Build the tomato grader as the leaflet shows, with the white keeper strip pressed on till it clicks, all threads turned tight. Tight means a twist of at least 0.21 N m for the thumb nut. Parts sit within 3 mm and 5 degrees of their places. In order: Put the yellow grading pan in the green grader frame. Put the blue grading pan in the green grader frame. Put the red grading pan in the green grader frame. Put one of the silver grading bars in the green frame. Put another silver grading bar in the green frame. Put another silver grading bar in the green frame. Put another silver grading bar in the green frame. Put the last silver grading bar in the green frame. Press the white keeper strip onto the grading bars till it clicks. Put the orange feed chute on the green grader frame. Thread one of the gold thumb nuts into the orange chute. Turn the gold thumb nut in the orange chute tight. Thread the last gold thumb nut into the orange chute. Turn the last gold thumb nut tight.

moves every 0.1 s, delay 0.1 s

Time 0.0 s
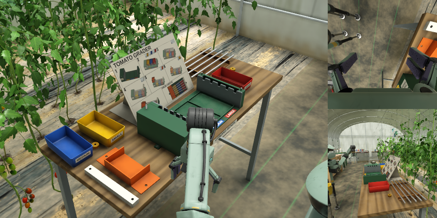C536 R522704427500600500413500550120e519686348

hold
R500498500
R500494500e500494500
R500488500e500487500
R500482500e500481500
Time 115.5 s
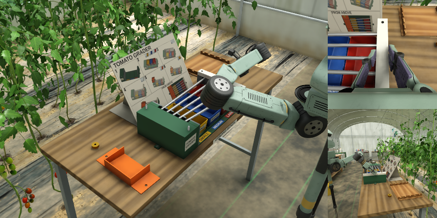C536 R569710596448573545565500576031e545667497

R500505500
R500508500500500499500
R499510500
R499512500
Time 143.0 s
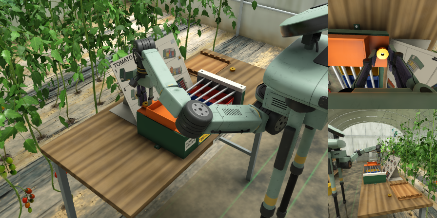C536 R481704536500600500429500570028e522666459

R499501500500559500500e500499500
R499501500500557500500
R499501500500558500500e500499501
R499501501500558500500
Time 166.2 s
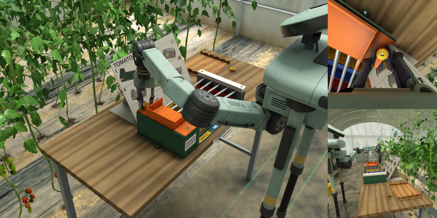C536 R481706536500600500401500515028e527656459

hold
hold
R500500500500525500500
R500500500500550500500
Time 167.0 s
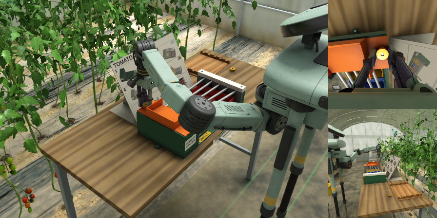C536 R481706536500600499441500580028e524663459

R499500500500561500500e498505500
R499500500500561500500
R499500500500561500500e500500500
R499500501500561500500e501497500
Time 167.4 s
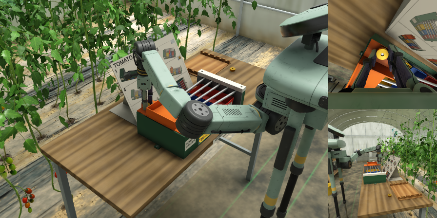C536 R481706536500600500527500596028e522667459

R499500501500562500500
R499500501500562500500e501497500
R500500501500562500500
R500500501500562500500e501498500
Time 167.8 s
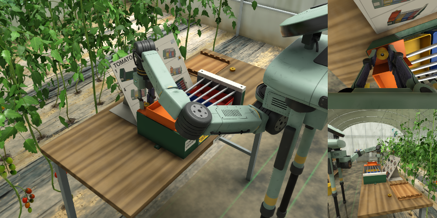C536 R481706536500600500591500540028e522667459

R500500501500561500500e501498500
R500500501500562500500
R500500501500562500500e500498501
R500500501500562500500
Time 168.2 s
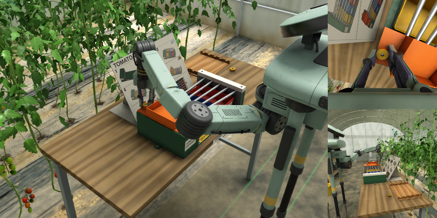C536 R481706536500600500589500455028e522668459

R500500501500561500500e501496501
R500500501500562500500e501497500
R500500501500562500500
R500500500500500500500
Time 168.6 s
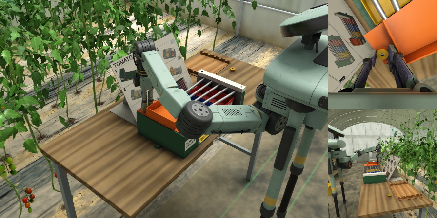C536 R481706536500600500520500402028e522667459

hold
hold
hold
hold
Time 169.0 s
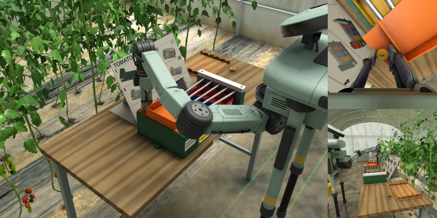C536 R481706536500600500519501402028e522667459

R500500500500499500490
hold
hold
R500500500500502500500
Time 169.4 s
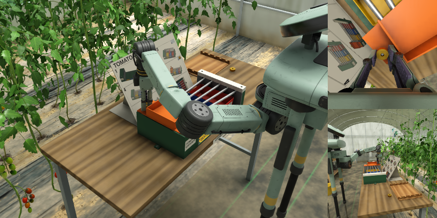C536 R481706536500600500519500402028e522667459

R500500500500505500500
R500500500500506500500
hold
hold
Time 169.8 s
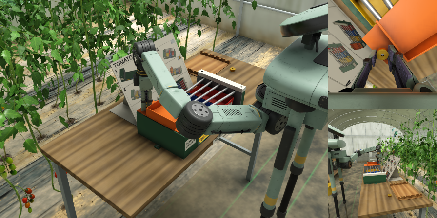C536 R481706536500600500515500401027e522667459

R500499500500502500510
R500499500500502500506
hold
R500500500
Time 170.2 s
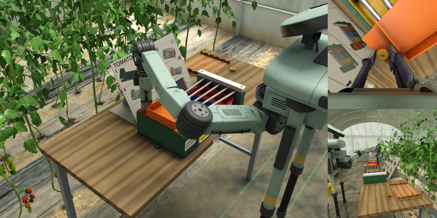C536 R481706536500600500513500401033e522667459

R500497500
R500485500
R502472502500499500510
R507462509500495500500
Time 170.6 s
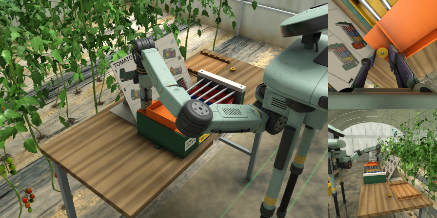C536 R481702536500600500513500401034e522666459

R515462517500490500500
R525476529500486501500
R533492538500483500500
R536503542500481500500
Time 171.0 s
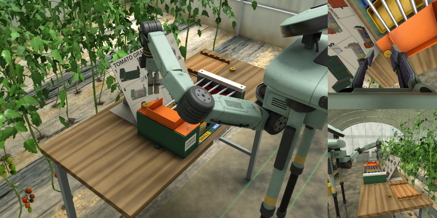C536 R489690545499600500529501404044e523657465

R535507541500479500500
R534507539500479500500e494494525
R532507537501479499500e491500526
R530507536501478499500e489506527
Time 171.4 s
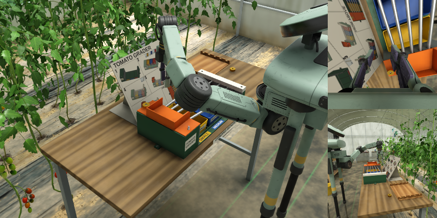C536 R504692562499600500556500417044e522652475

R529506534501478500500e490505528
R529506534500478500500e492504529
R528505532500478500500e493504530
R527506531501478499500e496501529
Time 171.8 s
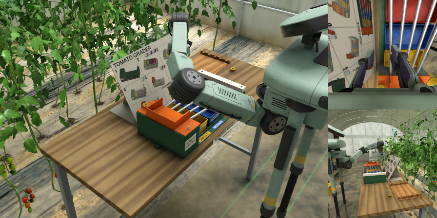C536 R517695577499600499579500439044e518654487

R526506531501478499500e496503530
R525505530500479500500e496504531
R526505530500479500500e500499531
R526505529501478500500e502498529
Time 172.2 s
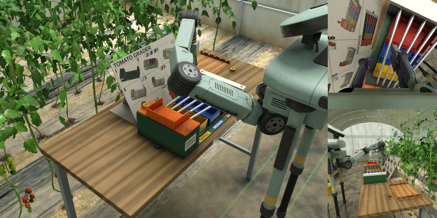C536 R528697590500600499594500467044e516655501

R525505528501478500500e501504531
R525505529501478500500e502504532
R524505529500479500500e503506533
R525505529500479500500e504507534
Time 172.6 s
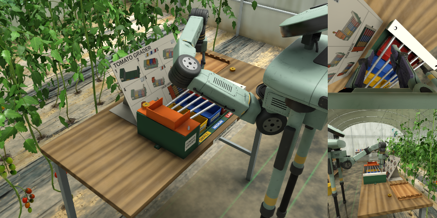C536 R539699602500600500600500498044e518655514

R525506529501479500500e507502532
R525505529501478500500e511496530
R525504529501478500500e511502533
R526505530500479500500e511508536
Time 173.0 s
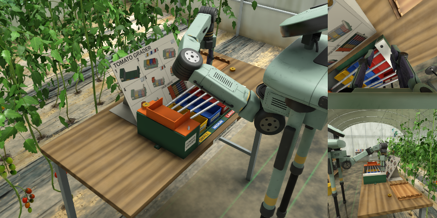C536 R550701614500600500595500530044e521656528

R526506530500479500500e513505534
R527506531501478500500
R527505531501478500500
R527506531501479500500
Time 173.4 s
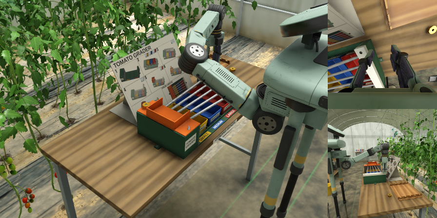C536 R561704627500600499582500558044e527658543

R528506533500478500500
R529506534500478500500
R530506535501479500500
R532507537501479500500
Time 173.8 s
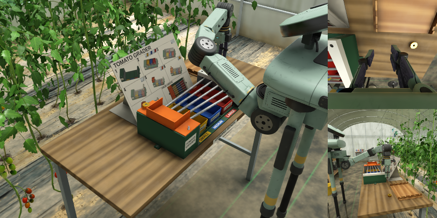C536 R574706641500600499559501581044e538657557

R533509538501479500500
R534514539501480500500
R533520539501480501500
R528529533501482501500
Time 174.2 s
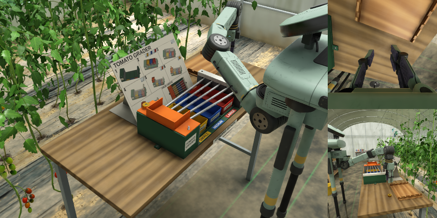C536 R588711657500600499532501595044e554660571

R521534524501486500500
R512532515501490500500
R504524507501495500500
R500512501
